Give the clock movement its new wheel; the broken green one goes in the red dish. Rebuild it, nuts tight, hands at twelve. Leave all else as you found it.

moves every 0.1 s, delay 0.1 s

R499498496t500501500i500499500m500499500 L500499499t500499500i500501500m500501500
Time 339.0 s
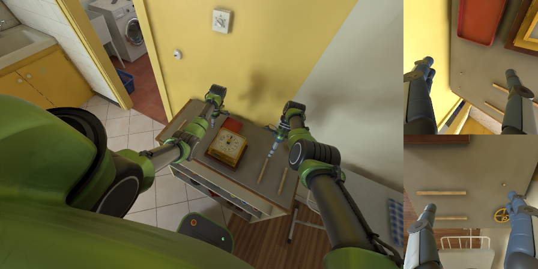C557 R604692360500600500543500590126t500425646i512574647m488574647e585605298 L528691413521588543462548421126t500575645i512426647m488426647e486632323 E526557

R501497503503504495500t500509500i500491500m500491500 L499495499501495498500t500491500i500509500m500509500
R504494513507511488500t500512500i500488500m500488500 L497488501503487496500t500488500i500512500m500512500
R506489522513522480500t500511500i500489500m500489500 L494480501504477492500t500489500i500511500m500511500
R507481530519532474500t500510499i500490499m500490499 L490472499504467489500t500489500i500511500m500511500
R504473531524541473500t500511500i500489500m500489500 L487468494502460487500t500489500i500511500m500511500
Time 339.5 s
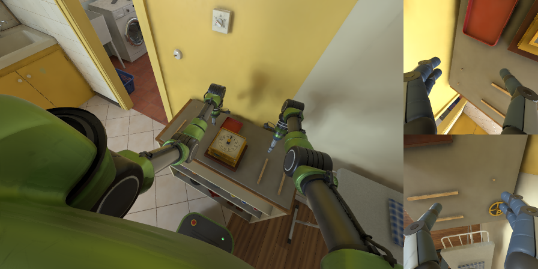C557 R607689366518598509557482580103t500439646i512559647m488559647e581615293 L526686413517585550482553417103t500561646i512440647m488440647e484635321 E526557

R497466525527548475500t500511500i500489500m500489500 L484468486499456485500t500489500i500511500m500511500
R488463514529553479500t500512500i500488500m500488500 L481471476496454484500t500489500i500511500m500511500
R479463499529557486500t500511500i500489500m500489500 L479476464493454484500t500489500i500511500m500511500
R469467484529558494500t500511500i500489500m500489500 L477483453489455485500t500489500i500511500m500511500
R460474471527558502500t500512500i500488500m500488500 L477489442486458486500t500489500i500511500m500511500
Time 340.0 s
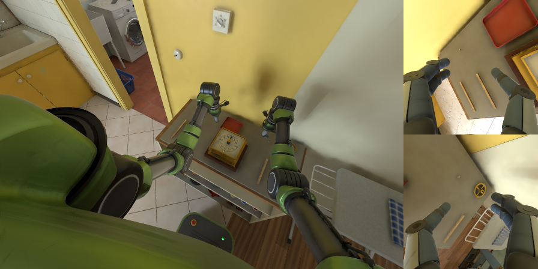C557 R604677373552584517581445521072t500455646i512544647m488544647e573629284 L520676406503585553539547421072t500545646i512456647m488456647e479641314 E526557

R452483461525557508500t500512500i500488500m500488500 L478494435483461487500t500489500i500512500m500512500
R444491453522556515500t500512500i500488500m500488500 L480498431481465488500t500488500i500512500m500512500
R438498449520554520500t500512500i500488500m500488500 L482500429480468490500t500488500i500512500m500512500
R433504447517552525500t500504499i500498499m500498499 L483500429480471492500t500488500i500512500m500512500
R431507446514549528500t500515495i500488497m500488497 L485500428480474493500t500491497i500507498m500507498
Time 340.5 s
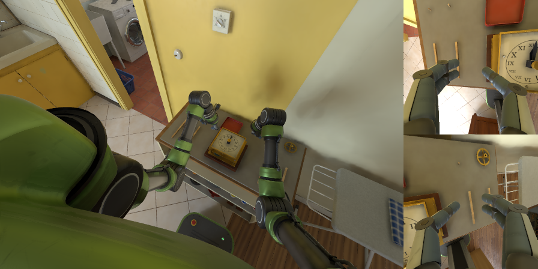C557 R582672355544590502570467437036t500473646i512526647m488526647e562646261 L511675378497596529582519446034t500526646i512475647m488475647e470651296 E526557

R429508447511546532500t500505500i500495500m500495500 L486499428479476494500t500497500i500502500m500502500
R432506451508541532500 L488498432480479495500t500492497i500506498m500506498
R441504459506534529500t500503500i500497500m500497500 L490496442483483496500t500479492i500517495m500517495
R456501470503525523500t500521491i500484494m500484494 L493496456487488497500t500499500i500501500m500501500
R473500482502515514500t500499500i500499500m500499500 L496497474t500507503i500496502m500496502
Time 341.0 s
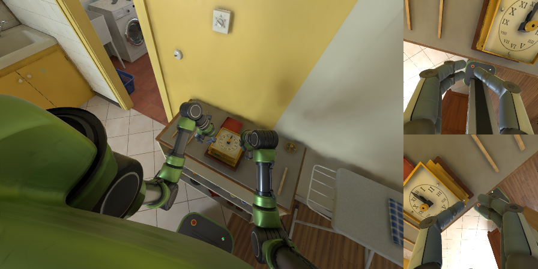C556 R558675338509600499536496407021t500482644i512520646m488520646e559653245 L507674354499600505594503467006t500510641i512487644m488487644e465655284 E526557

Rt500493503i500504502m500504502 Li500493503m500493503
L500500496498499500500
hold
hold
L500499498
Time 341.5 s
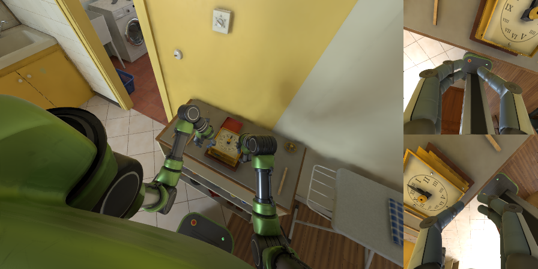C557 R552675335500600500527500404024t500479646i512520647m488520647e558654239 L507674349500600500596500471023t500521645i512480647m488480647e464655281 E526557

hold
hold
R500499498 L500499498
R500499498 L500499497
hold
hold
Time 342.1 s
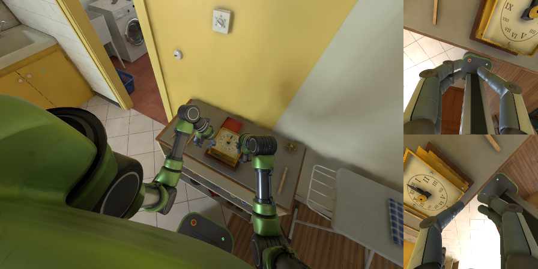C557 R552675335500600500527500404024t500479646i512520647m488520647e558654239 L507674349500600500596500471023t500521645i512480647m488480647e464655280 E526557

hold
L500499499
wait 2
R500496498e500496501 L500496499e500496501
R500489498e500489501 L500488499e500489501
R500480498e500481501 L500479499e500481501
R500474499e500475502 L500474499e500475501
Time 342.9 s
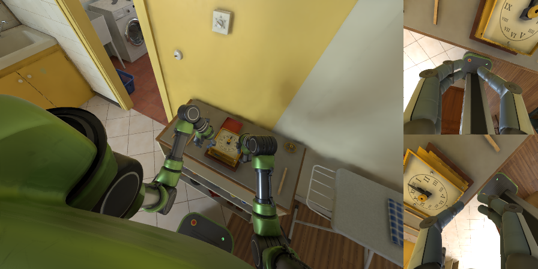C557 R552675335500600500527500404024t500479646i512520647m488520647e558655239 L507674349500600500596500471023t500521645i512480647m488480647e464656280 E526557

R500474499e500473501 L500474498e500473500
R500479499e500478501 L500480498e500479500
hold
L500495499
hold
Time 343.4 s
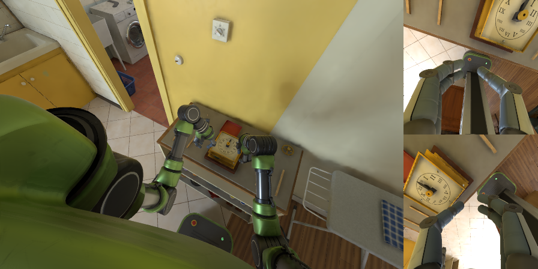C556 R553675335500600500527500404024t500479646i512520647m488520647e559655239 L507674349500600500596500471023t500521645i512480647m488480647e464655280 E526557

hold
B502503499
B507512497
B515525493
B523537489
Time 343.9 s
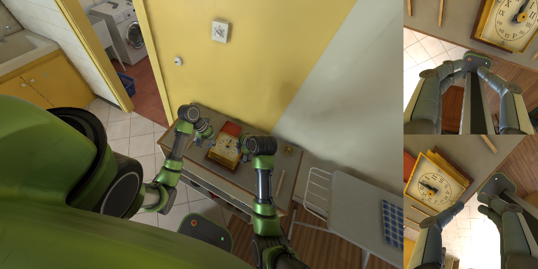C556 R552675336500600501528501404024t500479646i512520647m488520647e557654242 L506673350499600501596501471023t500521645i512480647m488480647e462655284 E526557

B529545486
B530548486
B528546487
B524538489
B517526492
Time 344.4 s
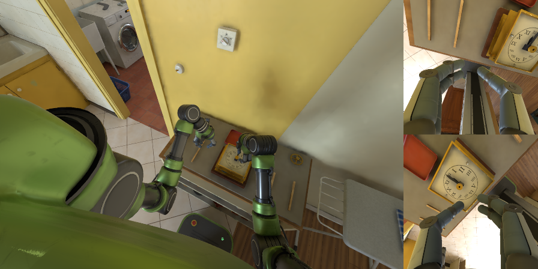C557 R553675334501600499527499404024t500479646i512520647m488520647e560654236 L507674348500600499596500471023t500521645i512480647m488480647e466655278 E526557

B507512496
hold
hold
hold
hold
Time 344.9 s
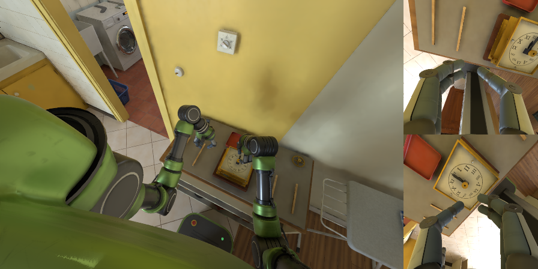C556 R553675335500600500527500404024t500479646i512520647m488520647e558655239 L507673349500600500596500471023t500521645i512480647m488480647e463655281 E526557

hold
hold
hold
hold
hold
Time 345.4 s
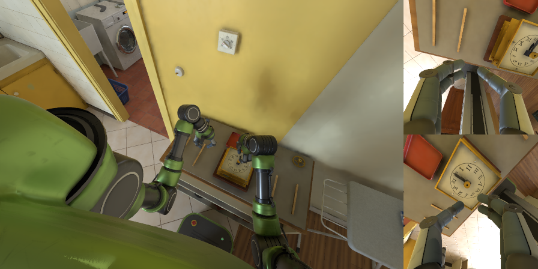C557 R553675335500600500527500404024t500479646i512520647m488520647e559654238 L507674349500600500596500471023t500521645i512480647m488480647e464655280 E526557

hold
hold
hold
hold
E494501
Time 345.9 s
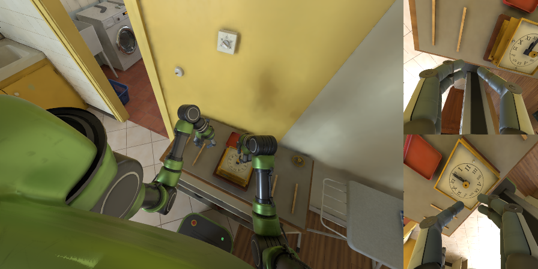C557 R553675335500600500527500404024t500479646i512520647m488520647e559654239 L507674349500600500596500471023t500521645i512480647m488480647e464655280 E526557

E474507
E444514
E418521
E409523
E424519
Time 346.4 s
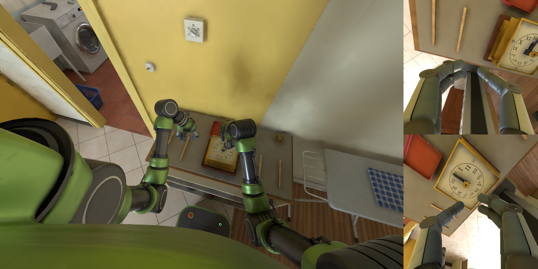C561 R522674346500600500553500415024t500479646i512520647m488520647e554653255 L474673346500600500600500499023t500521645i512480647m488480647e452654269 E509561

hold
hold
hold
hold
hold
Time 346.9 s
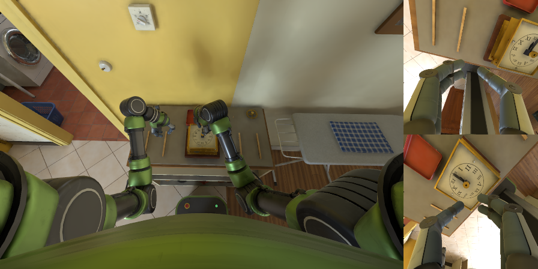C563 R504673348500600500566500425024t500479646i512520647m488520647e550653264 L456672341500600500599500515023t500521645i512480647m488480647e447653260 E500563

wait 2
R501505508500502500500i500499500m500499500
R501511516500504500500
R501522516
R501531511
R501539504
